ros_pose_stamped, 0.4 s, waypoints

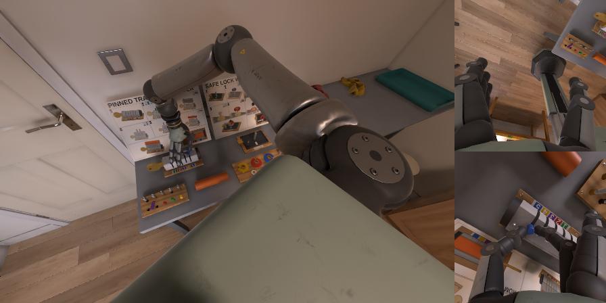R 546 -178 89, -24 2 -97, -33 94 10, 10, tips 0 -14 145, 23 88 141, 0 14 146, -23 88 141. L 454 322 430, 0 0 -100, 0 -100 0, 126, tips 0 76 145, 23 -74 147, 0 -74 147, -23 -74 147. Base. Head -41 56. Camera 109 -46 690, 42 -37 -83, -66 -75 0
right_pose: {position: {x: 0.5457, y: -0.1776, z: 0.0894}, orientation: {x: 0.173, y: -0.977, z: -0.029, w: 0.118}}
right_gripper: {position: 0.0101}
right_thumb: {thumb_x: 0.0000, thumb_y: -0.0141, thumb_z: 0.1448}
right_index: {index_x: 0.0230, index_y: 0.0876, index_z: 0.1409}
right_middle: {middle_x: 0.0000, middle_y: 0.0137, middle_z: 0.1461}
right_ring: {ring_x: -0.0230, ring_y: 0.0876, ring_z: 0.1409}
left_pose: {position: {x: 0.4539, y: 0.3217, z: 0.4300}, orientation: {x: -1.000, y: 0.000, z: 0.001, w: 0.000}}
left_gripper: {position: 0.1261}
left_thumb: {thumb_x: 0.0000, thumb_y: 0.0757, thumb_z: 0.1449}
left_index: {index_x: 0.0230, index_y: -0.0740, index_z: 0.1466}
left_middle: {middle_x: 0.0000, middle_y: -0.0740, middle_z: 0.1466}
left_ring: {ring_x: -0.0230, ring_y: -0.0740, ring_z: 0.1466}
base: {forward: 0.0000, left: 0.0000, turn_left: 0.000}
head: {pan: -0.722, tilt: 0.972}

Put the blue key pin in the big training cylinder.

right_pose: {position: {x: 0.5456, y: -0.1770, z: 0.0911}, orientation: {x: 0.173, y: -0.977, z: -0.029, w: 0.119}}
right_gripper: {position: 0.0186}
right_thumb: {thumb_x: 0.0000, thumb_y: -0.0190, thumb_z: 0.1444}
right_index: {index_x: 0.0230, index_y: 0.0885, index_z: 0.1405}
right_middle: {middle_x: 0.0000, middle_y: 0.0172, middle_z: 0.1459}
right_ring: {ring_x: -0.0230, ring_y: 0.0885, ring_z: 0.1405}
left_pose: {position: {x: 0.4538, y: 0.3217, z: 0.4301}, orientation: {x: -1.000, y: 0.000, z: 0.001, w: 0.001}}
